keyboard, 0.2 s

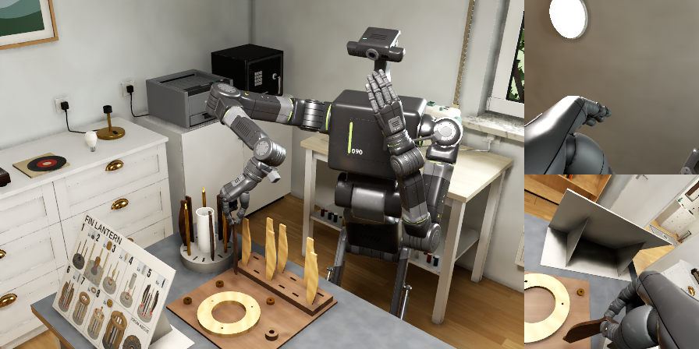R -80 788 1308, -2 100 -1, -96 -2 -29, 0, tips 15 39 124, 16 56 125, 6 45 63, -10 42 56, -22 42 51. L 327 432 1433, -34 -53 78, 22 76 61, 96, tips 15 12 123, 21 -106 124, 4 -106 125, -13 -107 122, -28 -104 102. Base. Camera 1885, 0 44 90, 100 0 0

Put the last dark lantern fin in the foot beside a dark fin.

R> a42 w21 e8
